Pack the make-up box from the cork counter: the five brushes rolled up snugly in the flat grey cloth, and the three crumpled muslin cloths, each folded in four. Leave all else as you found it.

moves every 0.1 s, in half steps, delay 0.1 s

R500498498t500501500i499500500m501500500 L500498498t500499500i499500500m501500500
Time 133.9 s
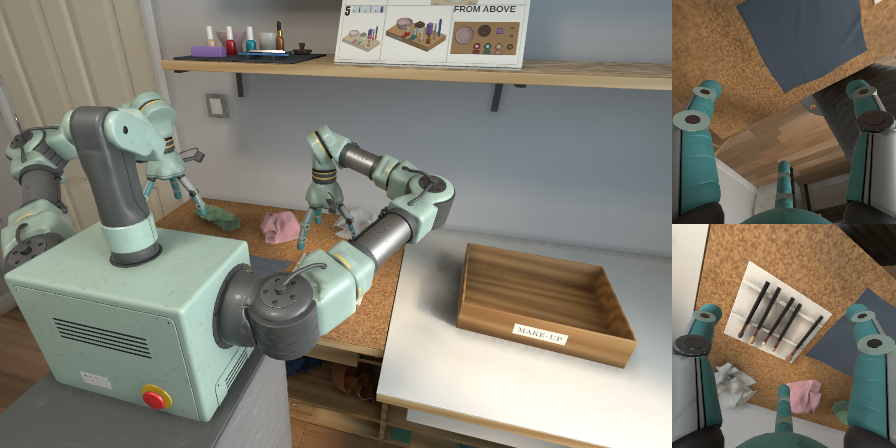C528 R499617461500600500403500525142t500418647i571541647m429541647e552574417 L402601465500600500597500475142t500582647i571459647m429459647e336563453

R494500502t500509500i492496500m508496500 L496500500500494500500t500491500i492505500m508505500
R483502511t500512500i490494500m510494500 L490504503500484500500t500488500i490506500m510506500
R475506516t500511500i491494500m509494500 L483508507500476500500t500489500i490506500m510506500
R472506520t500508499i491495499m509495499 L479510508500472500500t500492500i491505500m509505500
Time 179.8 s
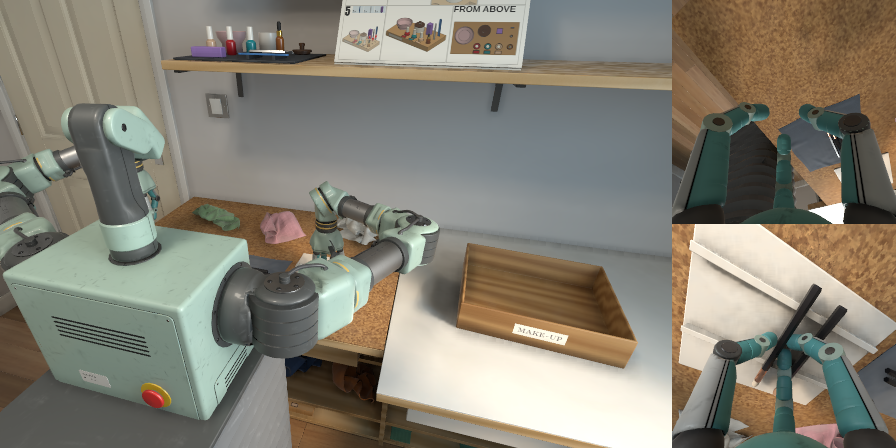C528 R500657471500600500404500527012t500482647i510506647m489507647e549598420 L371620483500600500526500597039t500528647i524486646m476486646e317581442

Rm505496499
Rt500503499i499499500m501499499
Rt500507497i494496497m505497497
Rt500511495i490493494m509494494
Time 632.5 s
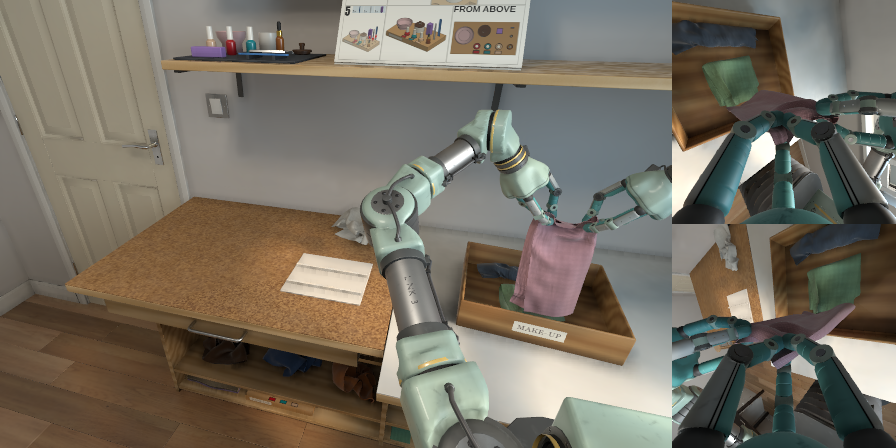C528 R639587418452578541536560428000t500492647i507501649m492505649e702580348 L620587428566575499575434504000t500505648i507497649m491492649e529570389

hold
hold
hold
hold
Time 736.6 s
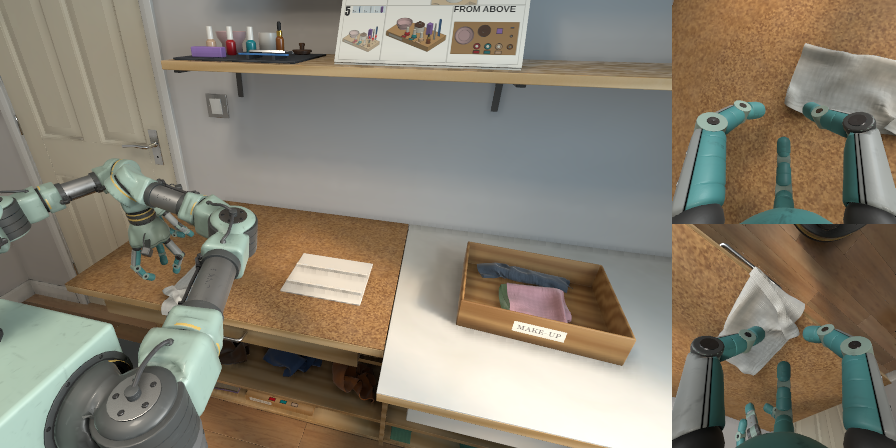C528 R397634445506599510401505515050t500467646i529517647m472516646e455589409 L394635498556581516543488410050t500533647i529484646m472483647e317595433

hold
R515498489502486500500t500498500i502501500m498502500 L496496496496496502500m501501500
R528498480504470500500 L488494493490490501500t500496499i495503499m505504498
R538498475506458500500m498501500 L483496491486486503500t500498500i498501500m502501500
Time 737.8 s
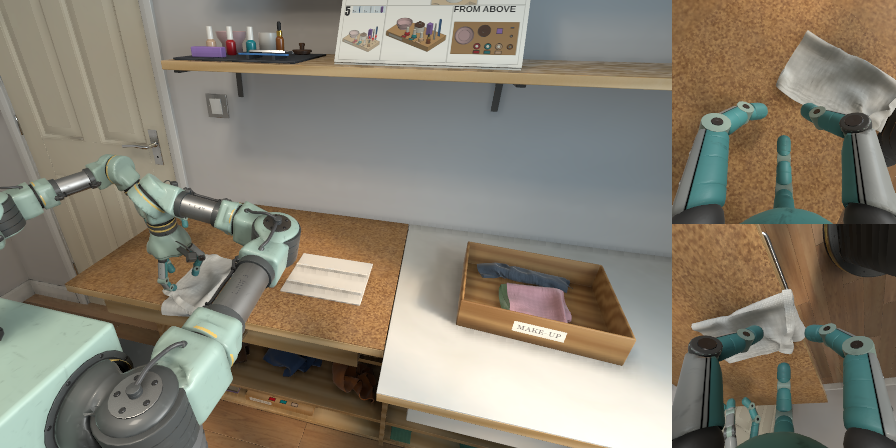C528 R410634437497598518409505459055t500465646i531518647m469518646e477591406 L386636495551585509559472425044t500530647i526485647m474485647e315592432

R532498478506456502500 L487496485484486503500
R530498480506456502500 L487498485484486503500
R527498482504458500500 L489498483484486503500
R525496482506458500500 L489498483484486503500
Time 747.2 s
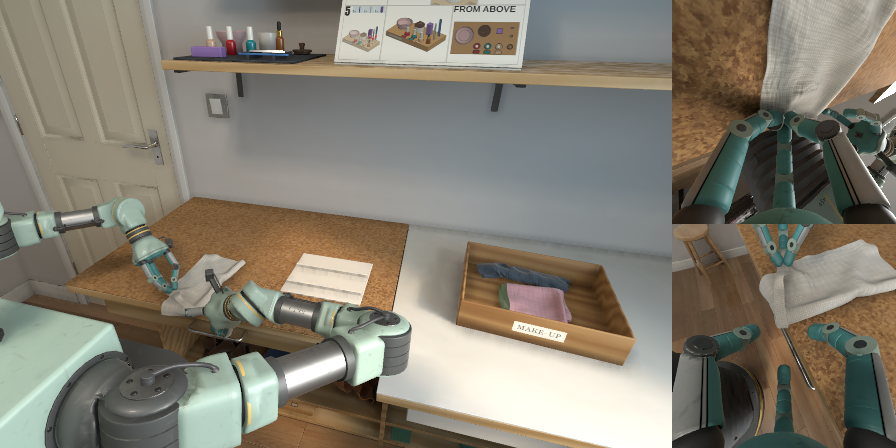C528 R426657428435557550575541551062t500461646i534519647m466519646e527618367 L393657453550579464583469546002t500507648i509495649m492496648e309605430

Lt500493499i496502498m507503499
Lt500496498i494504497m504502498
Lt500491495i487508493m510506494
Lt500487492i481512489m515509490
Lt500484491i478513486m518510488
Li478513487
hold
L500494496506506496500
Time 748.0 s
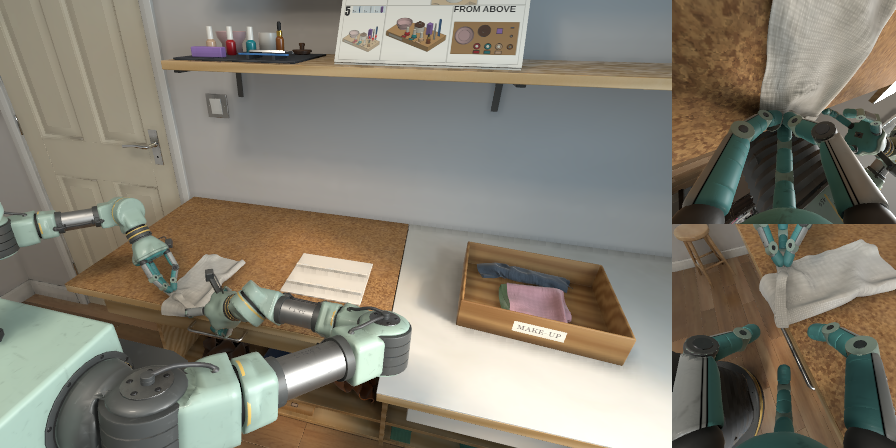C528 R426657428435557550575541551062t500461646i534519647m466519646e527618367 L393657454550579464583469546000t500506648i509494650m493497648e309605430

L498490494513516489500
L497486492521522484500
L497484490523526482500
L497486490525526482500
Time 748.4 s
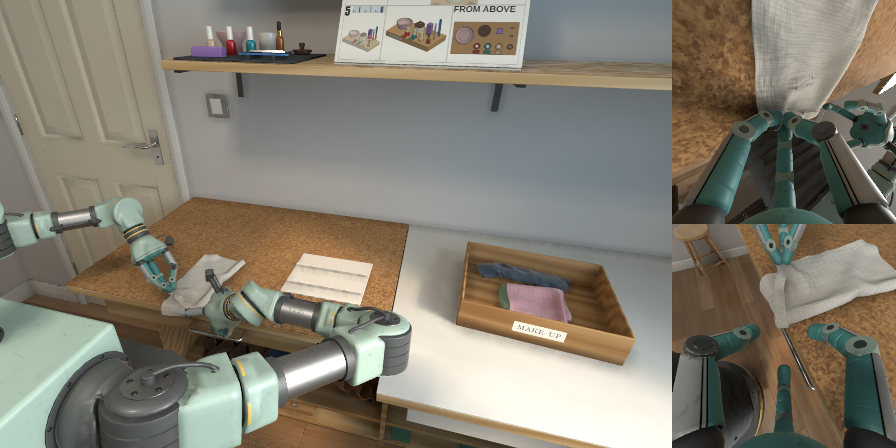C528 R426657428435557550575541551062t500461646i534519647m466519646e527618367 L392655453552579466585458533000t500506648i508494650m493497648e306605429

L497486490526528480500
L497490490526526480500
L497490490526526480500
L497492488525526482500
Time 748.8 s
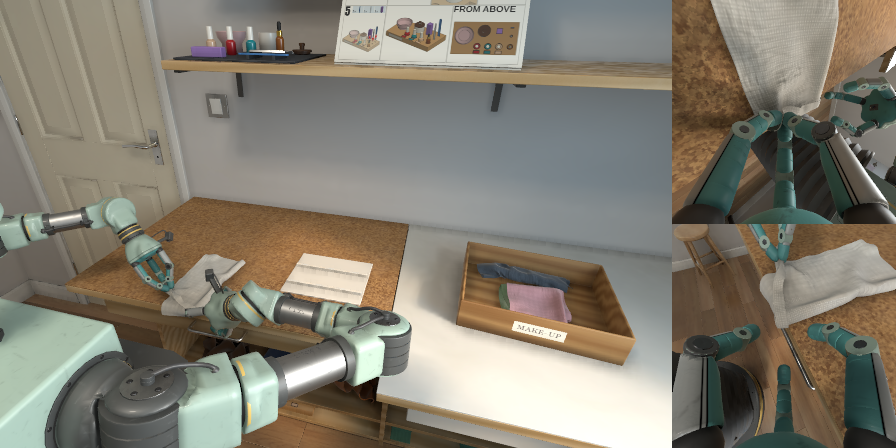C528 R426657428435557550575541551062t500461646i534519647m466519646e527618367 L392653452555577469583446515000t500506648i508494650m493497648e304606427

L495496488527524484500
L497498486527524486500
L497496488527522484500
L497496488527522484500
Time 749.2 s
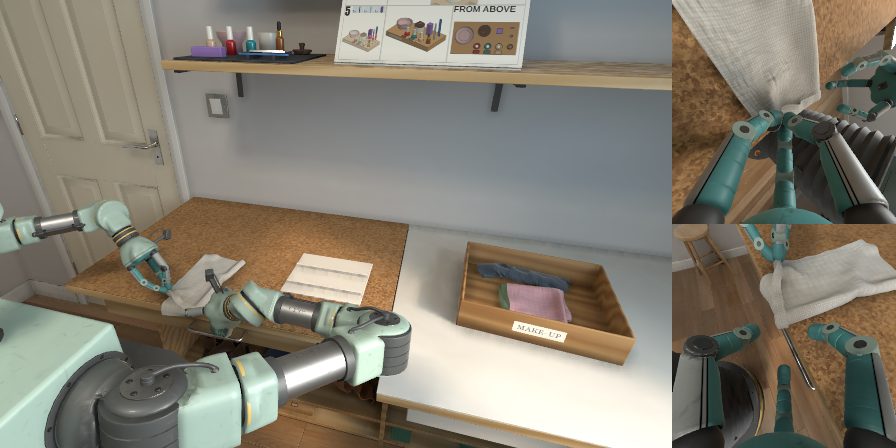C528 R426657428435557550575541551062t500461646i534519647m466519646e527618367 L392653450558577473578438493000t500506648i508494650m493497648e300607425

L495498488529522484500
L495498486529522486500
L497496486529522486500i479513486
L497496486527522486500
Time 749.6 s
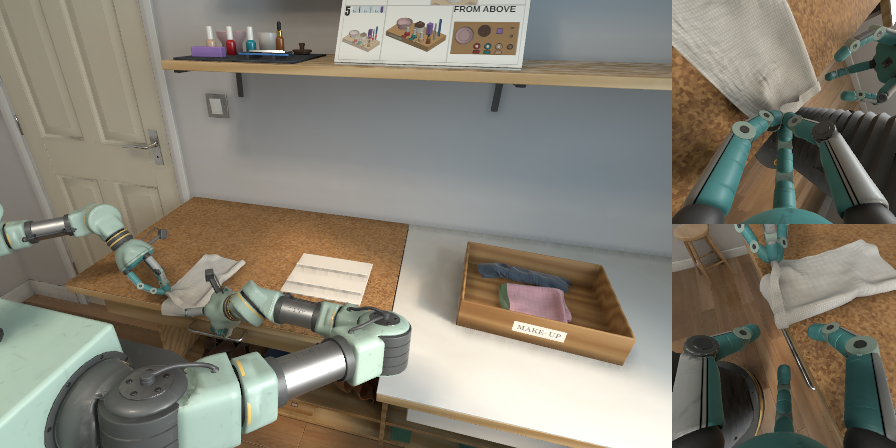C528 R426657428435557550575541551062t500461646i534519647m466519646e527618367 L391653448562575478570434472000t500506648i508494650m493497648e296609423

L497498488527522486500
L497498488529522486500
L497498488531522488500
L497500486531520490500
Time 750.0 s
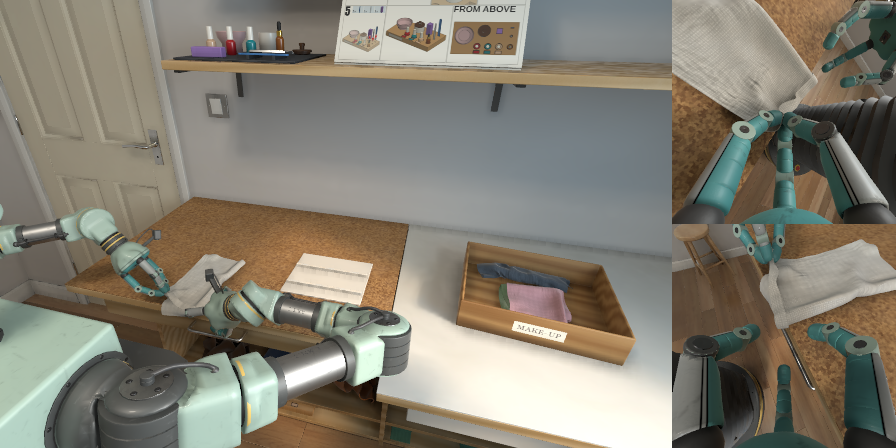C528 R426657428435557550575541551062t500461646i534519647m466519646e527618367 L391653446566573482559435452000t500506648i508494650m493497648e292610420

L499502486531520492500
L499502488533518492500
L499502488533518492500
L497504488533518490500
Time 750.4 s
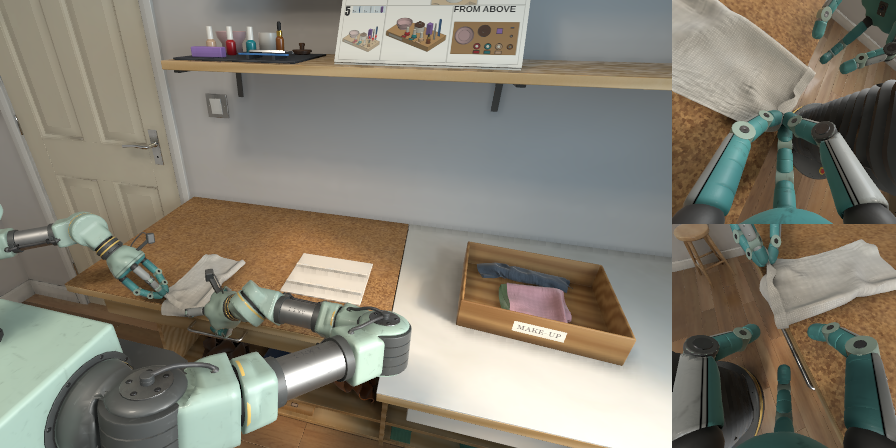C528 R426657428435557550575541551062t500461646i534519647m466519646e527618367 L390654445568573490548445432000t500506648i508494650m493497648e288611417

L497506488531520490500
L497506490531520490500
L499506488531520492500
L499504490525514494500
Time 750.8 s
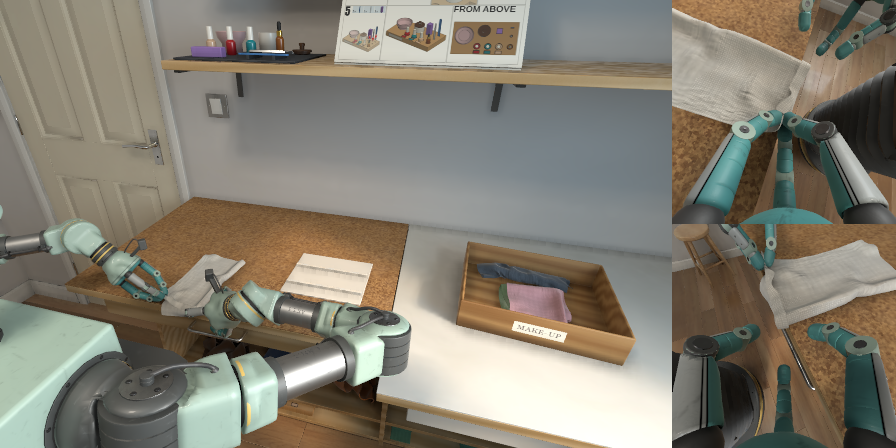C528 R426657428435557550575541551062t500461646i534519647m466519646e527618367 L390655443571570494538455419000t500506648i508494650m493497648e286613415

hold
hold
hold
L500500496510506501500
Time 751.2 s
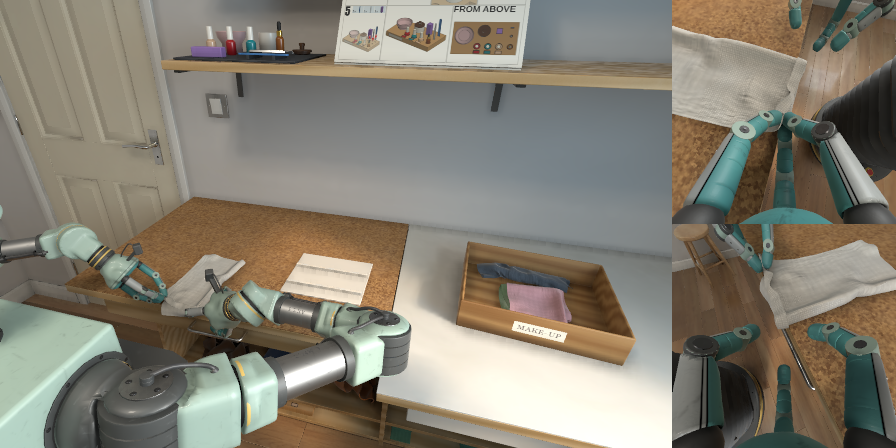C528 R426657428435557550575541551062t500461646i534519647m466519646e527618367 L390655442572569497533462414000t500506648i508494650m493497648e284614413

L499500492520514501500
L497502490526520500500
L497500490528520500500
L497502490528520500500
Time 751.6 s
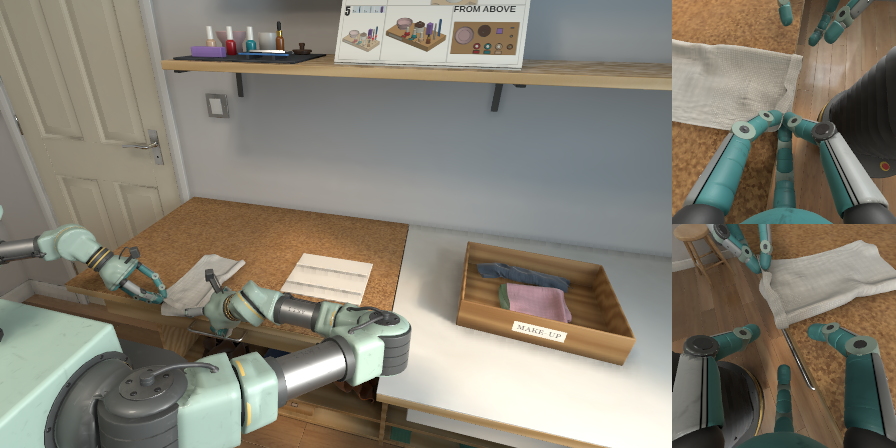C528 R426657428435557550575541551062t500461646i534519647m466519646e527618367 L389656442572570498526472408000t500506648i508494650m493497648e284613412

L497502490528520500500
L497502490528520500500
L499502490528520500500
L499500490528520500500
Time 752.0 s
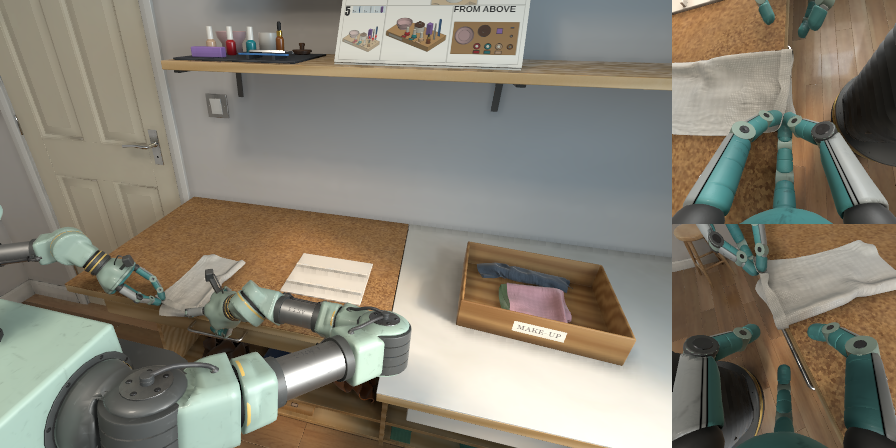C528 R426657428435557550575541551062t500461646i534519647m466519646e527618367 L389657440572570502513490401000t500505648i508494650m493497648e282614411

L499500490526520500500
L499500492518514499500
hold
L498498498504502500500
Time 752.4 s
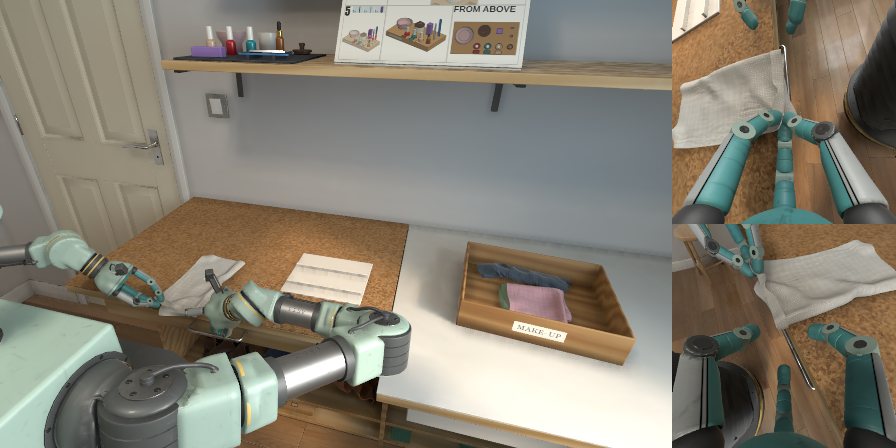C528 R426657428435557550575541551062t500461646i534519647m466519646e527618367 L389657439572569504504502400000t500505648i508494650m493497648e281614410

hold
hold
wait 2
L506498496
L512498497
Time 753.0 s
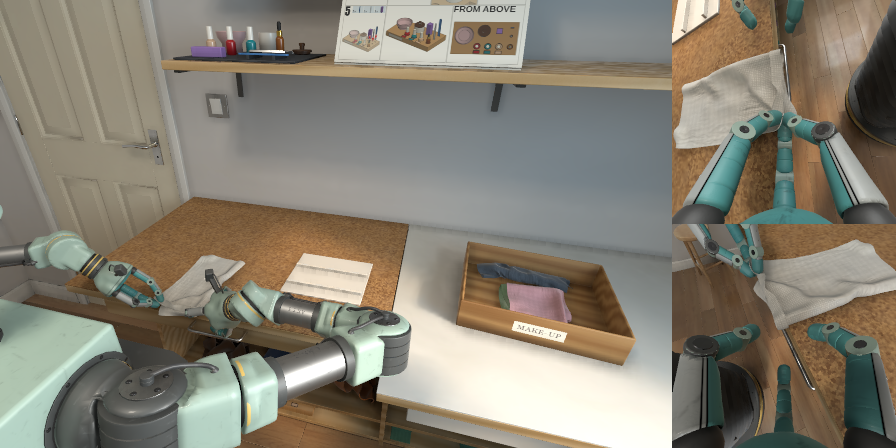C528 R426657428435557550575541551062t500461646i534519647m466519646e527618367 L388657439572569504503503400000t500505648i508494650m493497648e281614410

L514500495
L510498497t500485492m518509489
L506498496t500493495i487509491m511505493
Lt500507498i501500495m497497497
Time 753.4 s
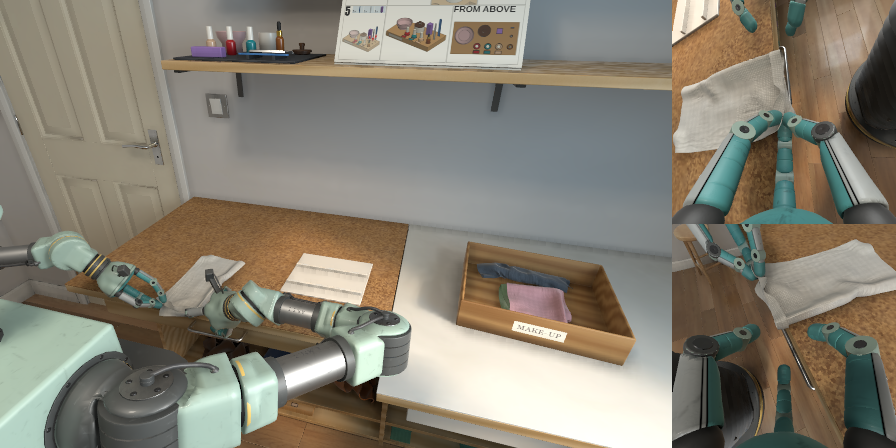C528 R426657428435557550575541551062t500461646i534519647m466519646e527618367 L390657439572569504503503400000t500505648i508494650m493497648e282614411

Lt500511498i510495497m488492499
Lt500517500i512493498m486490500
Lm489493501
Lt500507500i505497500m495497500
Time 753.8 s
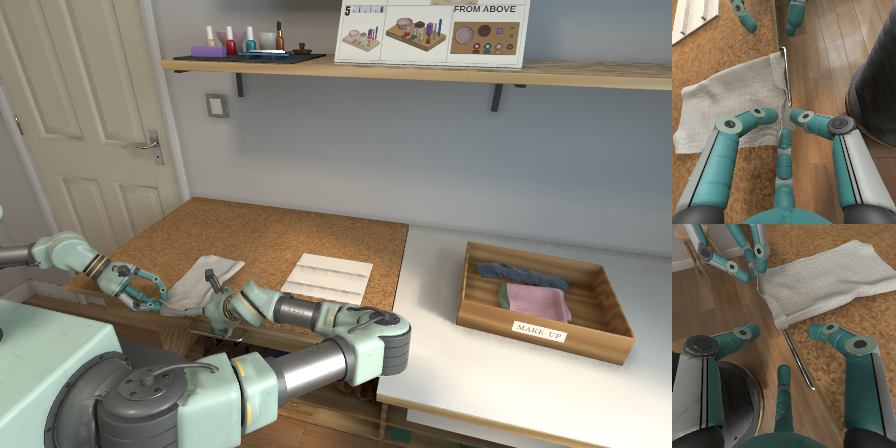C528 R426657428435557550575541551062t500461646i534519647m466519646e527618367 L390657439572569504503503400027t500522647i519489646m481489647e282614411

Lm499499500
hold
L500496498
hold
L500494496
L500494496
L500494496
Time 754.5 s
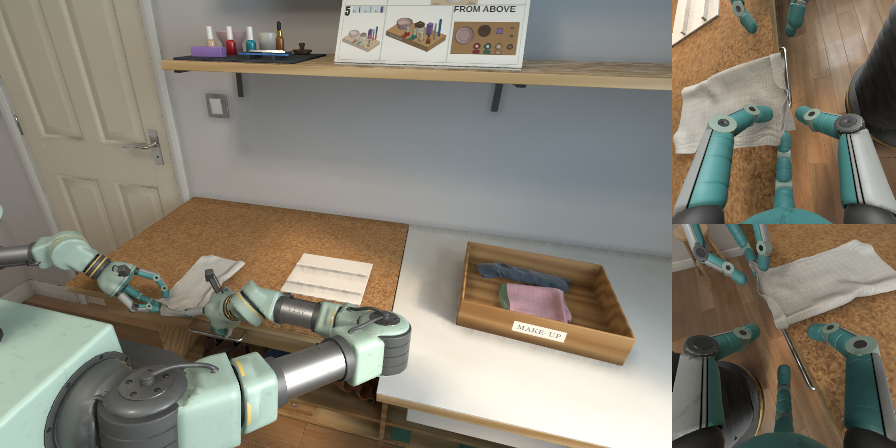C528 R426657428435557550575541551062t500461646i534519647m466519646e527618367 L390657439572569504503503400030t500523646i520488646m480488646e282614411

L498494496
hold
L498494494t500505500i504498500m496498500
L497496492496496498500t500507500i506496500m493496500
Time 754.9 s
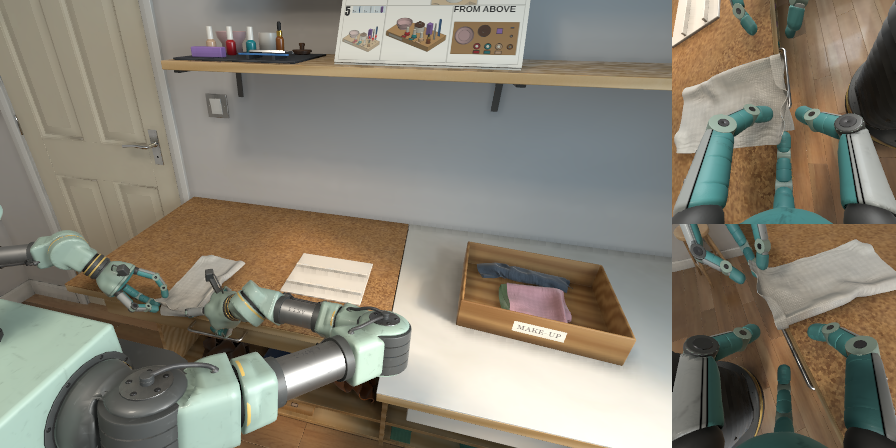C528 R426657428435557550575541551062t500461646i534519647m466519646e527618367 L390657438572569504503503400031t500524646i520488646m480488647e282614411

L493496489492492497500m494497500
L487498485490488495500
L483496481490486495500
L480496476490486495500i501500500
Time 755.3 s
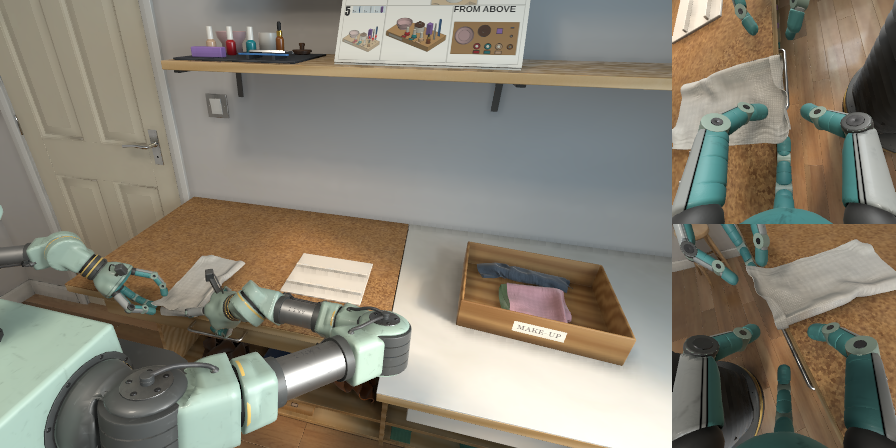C528 R426657428435557550575541551062t500461646i534519647m466519646e527618367 L389656437573568505508498400044t500530646i526485646m474485647e280614408

L478496478490488495500
L479498482490488495500
L479498488488488495500t500505500i504498500m496497500
L480500495488486493500t500511500i509495500m491495500
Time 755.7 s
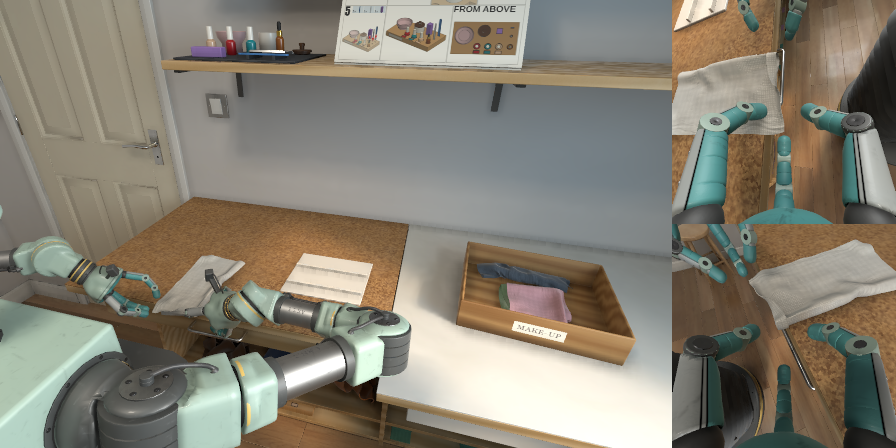C528 R426657428435557550575541551062t500461646i534519647m466519646e527618367 L385656434575566507516492402045t500531646i526485646m473485647e275613403

L482500501486486493500
L484504503486486493500
L483506507486484493500
L483510509484484493500m499499500
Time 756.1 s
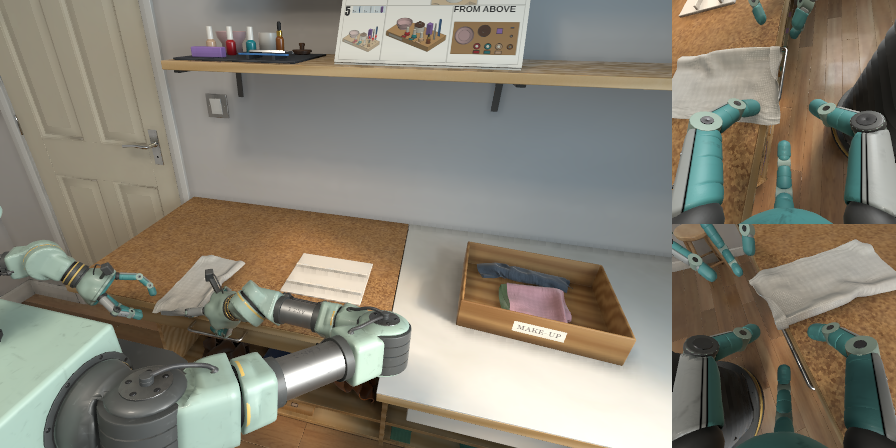C528 R426657428435557550575541551062t500461646i534519647m466519646e527618367 L382657434577564508524483404065t500541646i535480647m465480647e273613400

L483510509484484493500
L487510509484484493500
L492510505486486493500t500504500i504498500m496498500
L498508506488488493500t500506500i506497500m495497500
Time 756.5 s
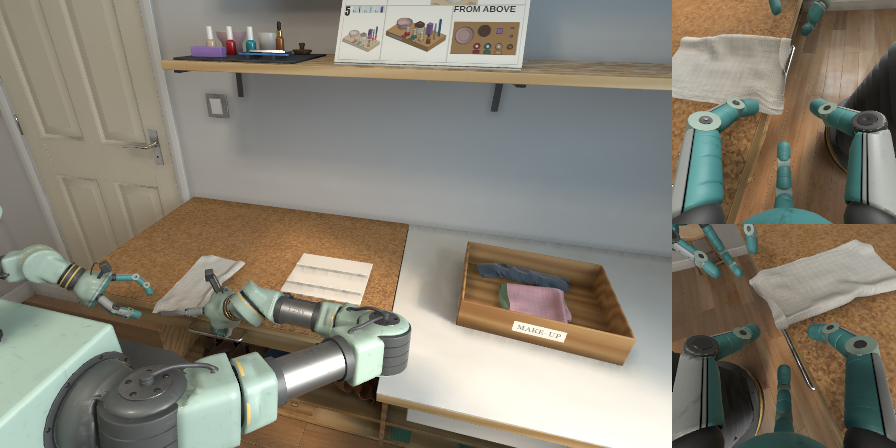C528 R426657428435557550575541551062t500461646i534519647m466519646e527618367 L379658436578561509531474408066t500541646i535480646m465480647e271614397

L502506506490490495500i505497500
L506506506490490495500
L508504507490492495500e509504511
L509504509492492495500e509500513
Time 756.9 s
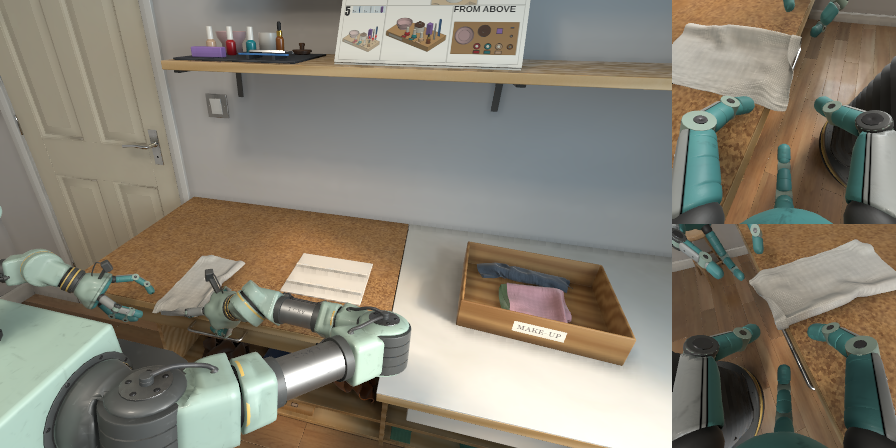C528 R426657428435557550575541551062t500461646i534519647m466519646e527618367 L379660437580559511537466413077t500547646i540477646m460477647e271615397

L511504509492492497500e511504515
L515504509492492497500
L518504507492492497500
R500496498 L514500505494494498500
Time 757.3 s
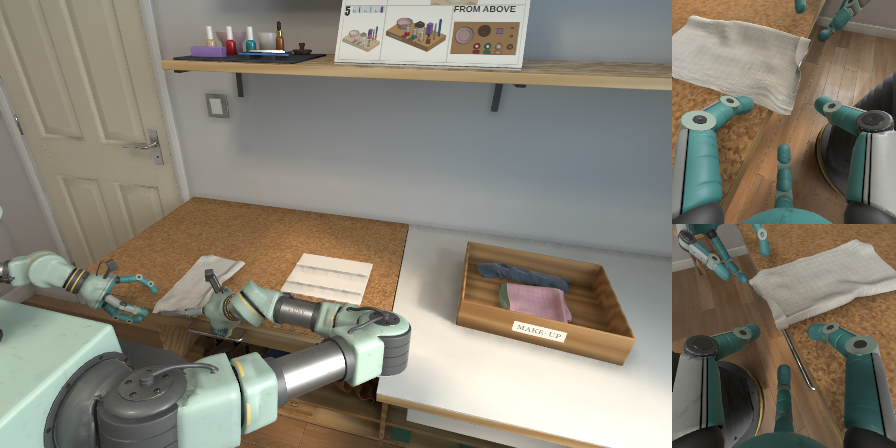C528 R426657428435557550575541551062t500461646i534519647m466519646e527618367 L381662439581558511539462417077t500547646i541477646m460477647e273615399

hold
hold
L500498498
hold
L502498498t500503500i503498500m497498500
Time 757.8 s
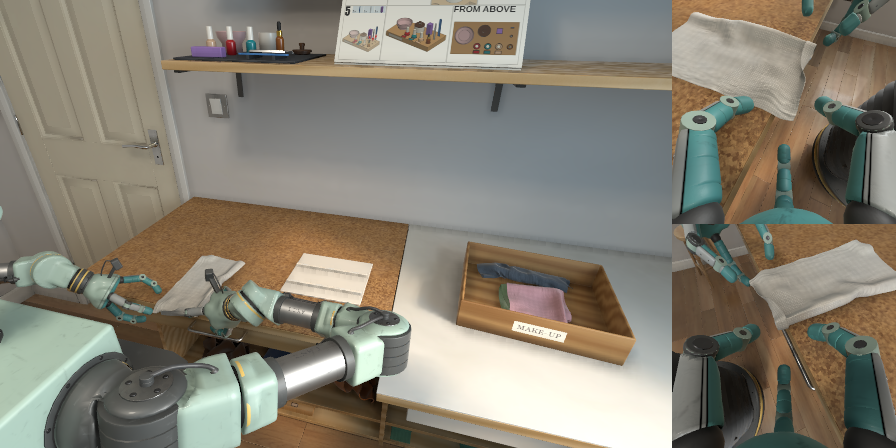C528 R426657428435557550575541551062t500461646i534519647m466519646e527618367 L383662440581558512541459419077t500547646i541477646m460477647e274616400

L514498501
L528498504
L538498507
L540498507
L538498505
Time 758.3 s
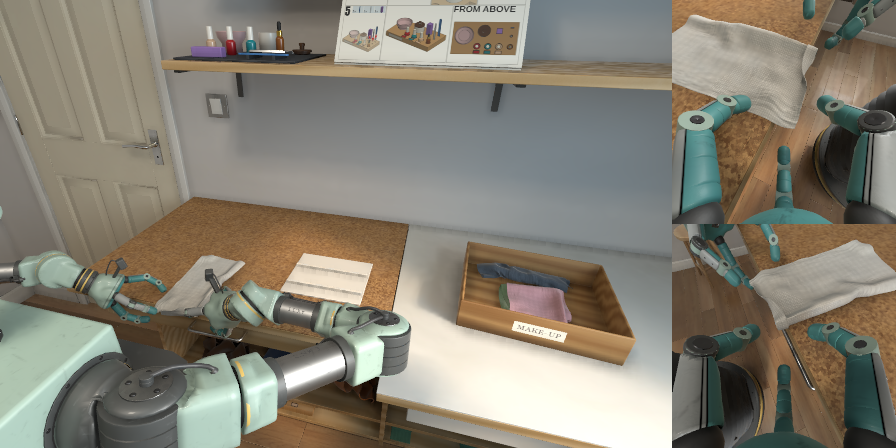C528 R426657428435557550575541551062t500461646i534519647m466519646e527618367 L386662441581558512541459419083t500550646i543475646m457475647e276618403

L534498503
L532498498
L530498496
L531498494
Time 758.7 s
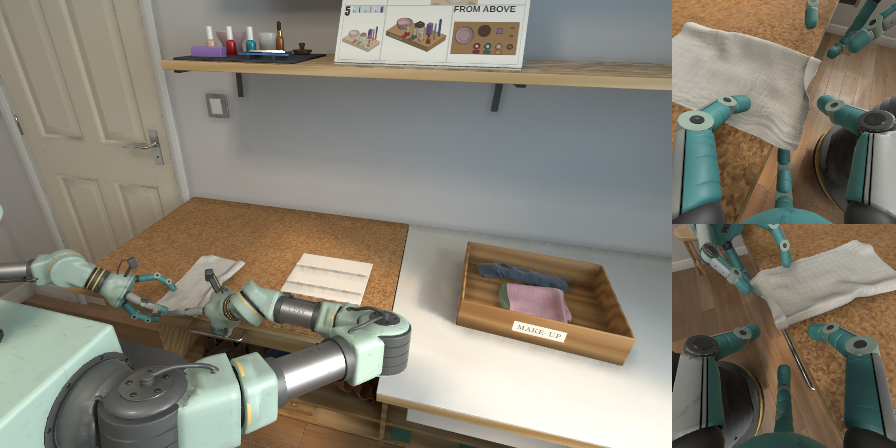C528 R426657428435557550575541551062t500461646i534519647m466519646e527618367 L393662442581558512541459419083t500550646i543475646m457475647e281620408

L529498494
L527496494
L522496496
L518496495
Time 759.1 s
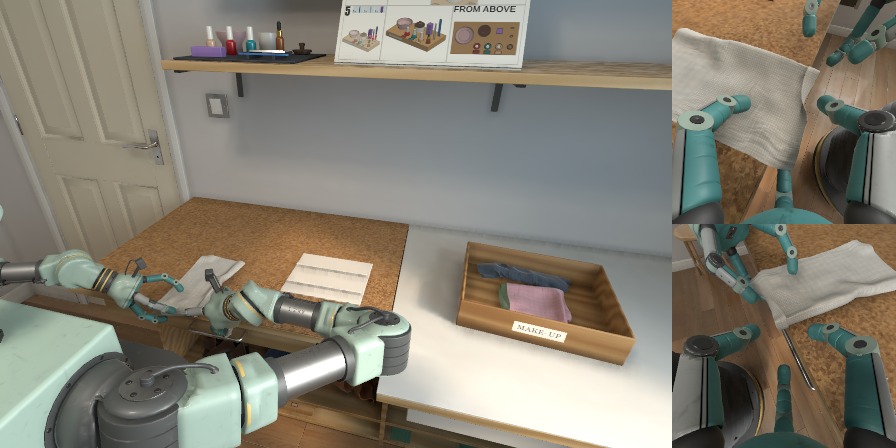C528 R426657428435557550575541551062t500461646i534519647m466519646e527618367 L398662441581558512541459419083t500550646i543475646m457475647e284621411

L512496495t500497500i497502500m502501500
L506492496t500496500i495503500m505503500
L500490498500498500500i497502500m503502500
L498488498500496502500t500498500i497502500m503502500
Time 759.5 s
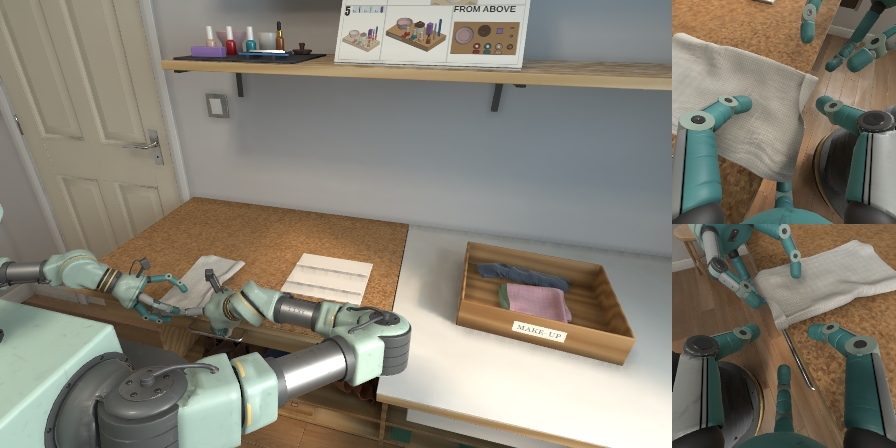C528 R426657428435557550575541551062t500461646i534519647m466519646e527618367 L400662441581558512541459419077t500547646i540477646m460477647e285622412

L496488498t500493500i493504499m507504499
L496488498500496502500t500495500i496502500m504502500
L496490498t500495500i496502500m504502500
L496490498500498502500t500499500i499500500m501501500
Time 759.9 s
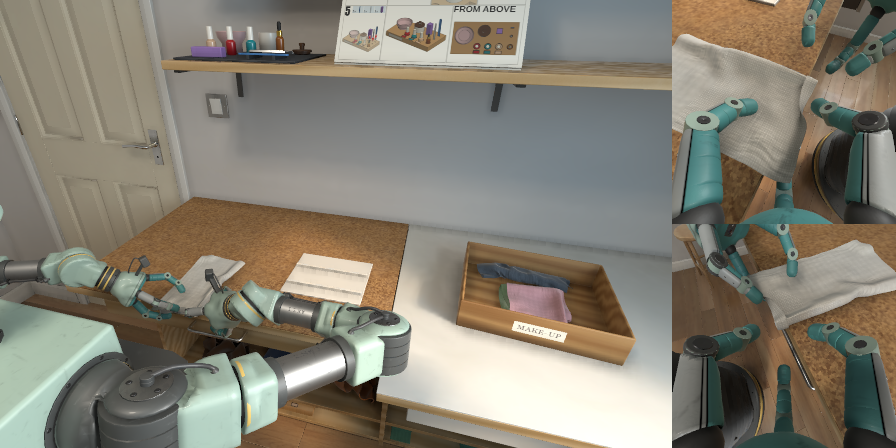C528 R426657428435557550575541551062t500461646i534519647m466519646e527618367 L399660441580558514543459420066t500541646i535480646m465480646e285621412

L496492496500498502500t500496499i494503499m506503499
L496492496500496502500t500497500i498502500m502502500
L496494496500496502500t500496501i497502501m504502501
L496494498t500497501i497502501m503502501
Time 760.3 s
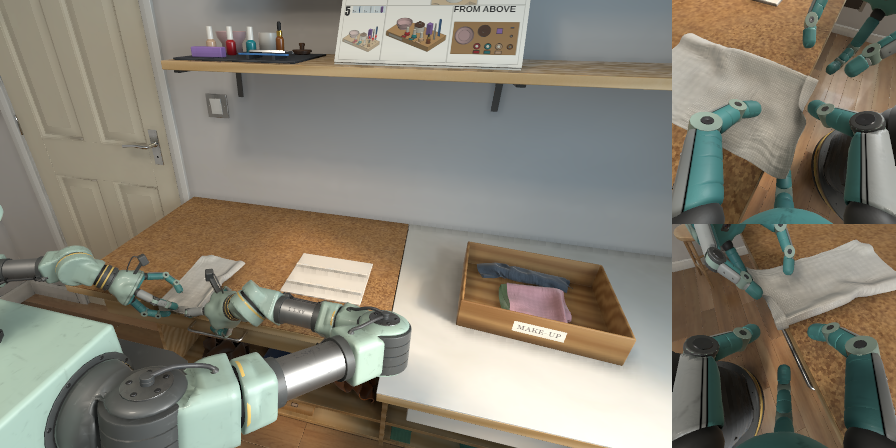C528 R426657428435557550575541551062t500461646i534519647m466519646e527618367 L398659441579559515545459421058t500538646i532482646m468482646e284620411

L496494498500498504500t500496500m504502500
L496494498t500495500i496503500m505503500
L496494496500496502500t500495500i495503500m505503500
L494496496500496502500t500495500m505503500
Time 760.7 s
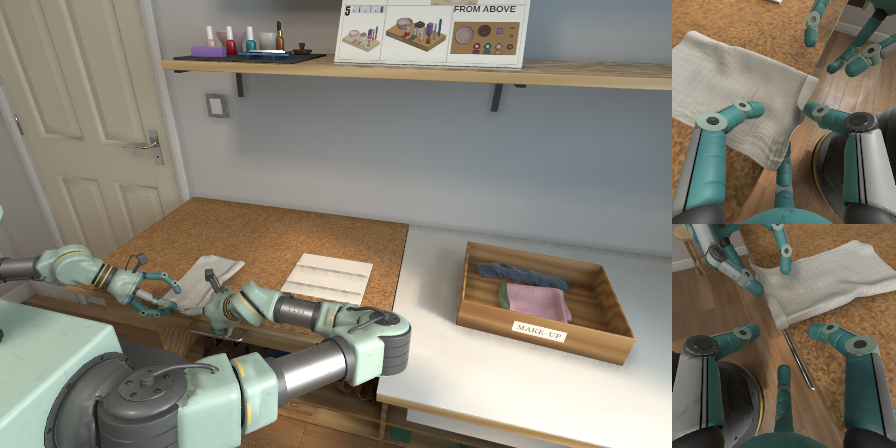C528 R426657428435557550575541551062t500461646i534519647m466519646e527618367 L398659441578561516547460421050t500533647i529484647m472484647e284620411

L494496496500496502500t500495500i495502500m505503500
Lt500495500i495502500m505503500
L496496498500498502500t500495500i495503500m505503500
L496498498500496502500t500495500i496503500m505503500
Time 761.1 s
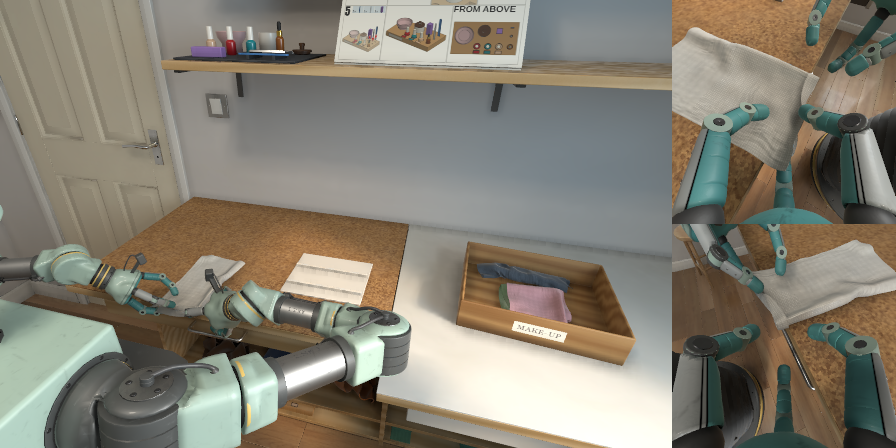C528 R426657428435557550575541551062t500461646i534519647m466519646e527618367 L397658440577561517549460422037t500527647i523486647m478487647e284619411

L494498498500496502500t500495500i495503500m505503500
L496498496500496502500t500495500i495503500m505503500
L494498498t500495500i495503500m505503500
L496498496500498504500t500495500i495503500m505503500
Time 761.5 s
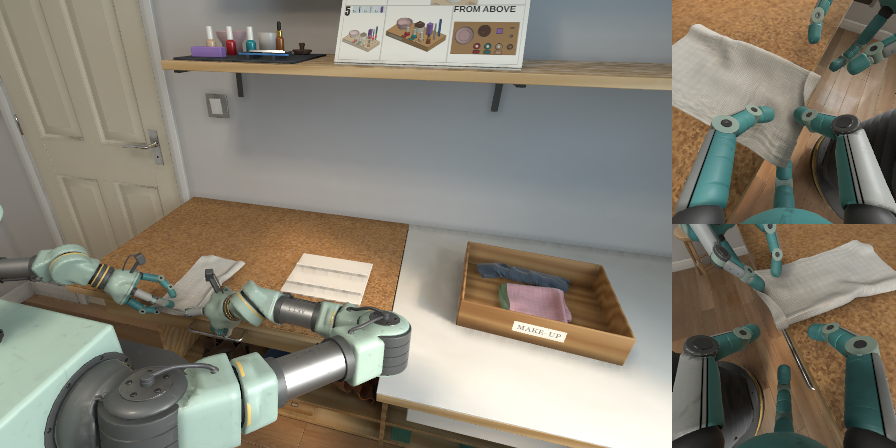C528 R426657428435557550575541551062t500461646i534519647m466519646e527618367 L396658440576562519551461423024t500521647i518490647m484491647e283619411

L494500498500496504500t500495500i495503500m505503500
L496500496t500495500i495503500m505503500
L496500498500496502500t500495500i495503500m505503500
Lt500495500i495503500m506503500
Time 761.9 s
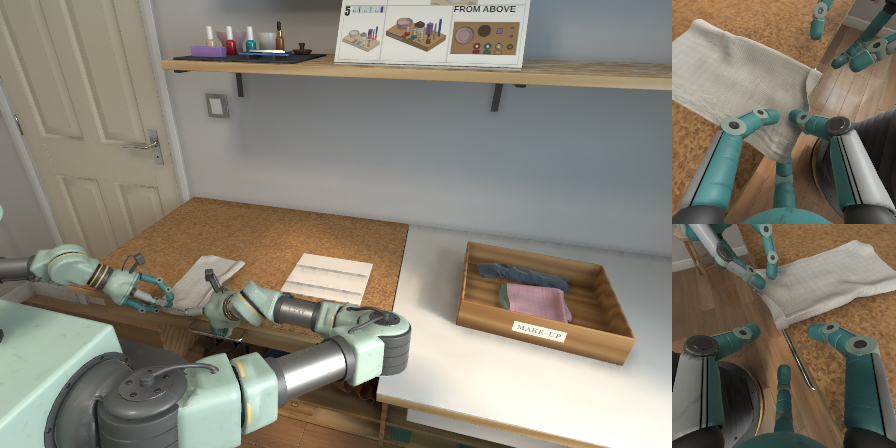C528 R426657428435557550575541551062t500461646i534519647m466519646e527618367 L395659440574564520553462425009t500513647i511494647m490494647e283619410

Lt500495500i495503499m506503499
Lt500495500i494503499m507504499
Lt500494499i493503499m508505498
Lt500493499m504503498
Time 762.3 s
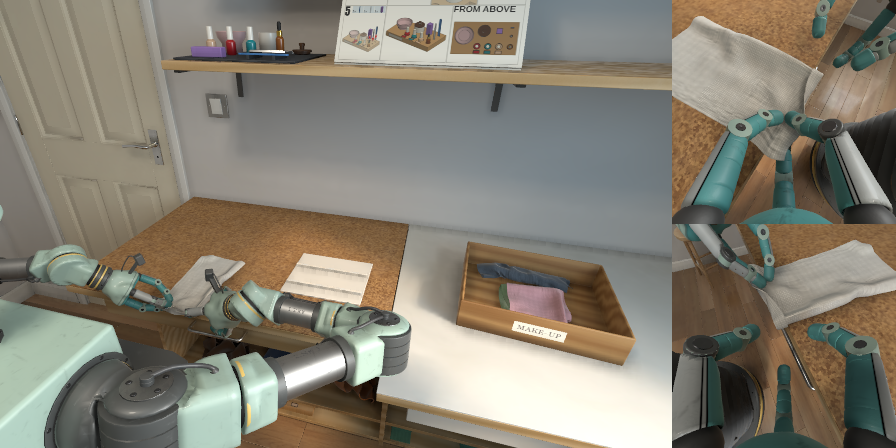C528 R426657428435557550575541551062t500461646i534519647m466519646e527618367 L395659440574564520554462425003t500510648i509496648m492495649e283619410

Lt500497499i492503498
L500498498t500494497i491504496m511507495
Lt500491495i488506493m516510492
Li490505494m515509493
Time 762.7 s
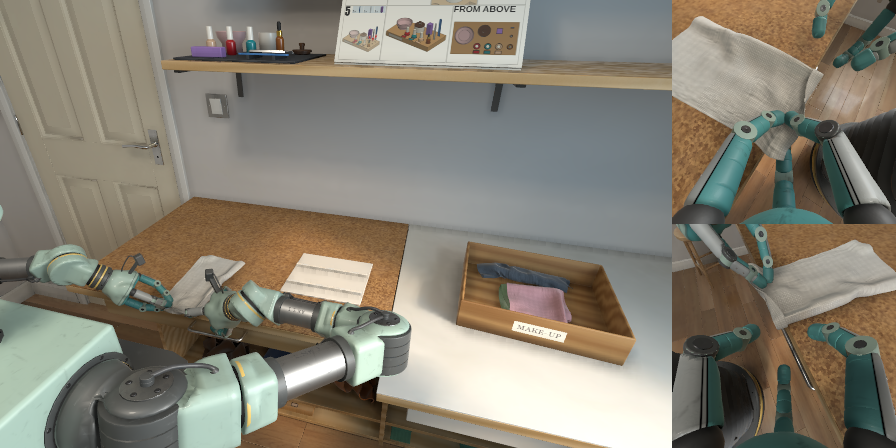C528 R426657428435557550575541551062t500461646i534519647m466519646e527618367 L395659440574564520554462425001t500509648i507497649m491495650e283619410

Lm514508492
hold
R498498500i499499500m501500500
R485500507t500504500i494497499m505497499
R473502516t500499500i499500500m500499500
R464504523t500500501m499500500e471504540
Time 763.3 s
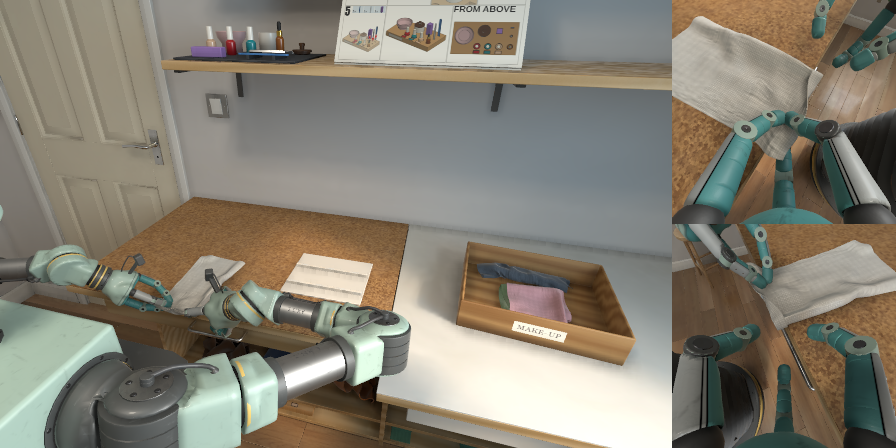C528 R426657428435557550575541551059t500462646i532518647m468519646e527618368 L394659440574564520554462425001t500508648i507498648m492495650e283619410

R464504523t500499500
R466502522
R469500516i501500500
R469498514
